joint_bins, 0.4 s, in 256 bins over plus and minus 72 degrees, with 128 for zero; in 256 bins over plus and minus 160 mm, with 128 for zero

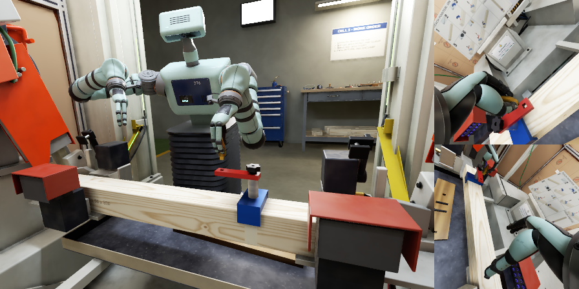R joints 82 67 -44 129 92 -90 70, 527 -112 798, -1 0 -100, 82 58 -1, 81, tips 13 -10 103, 18 89 104, 3 90 105. L joints 54 20 12 110 63 -131 51, 626 258 736, 0 0 -100, -100 8 0, 11, tips 13 -27 104, 17 -50 105, 3 -51 105. Torso joints 63. Base. Camera 1166 414 870, -93 -29 -21, -28 96 -4

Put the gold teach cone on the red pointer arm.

128 128 128 128 128 128 128 255 128 128 128 128 128 128 128 128 128 115 130 126 137 115 159 110 0 127 127 128 128 128 128 128 128 128 128 128 128 128
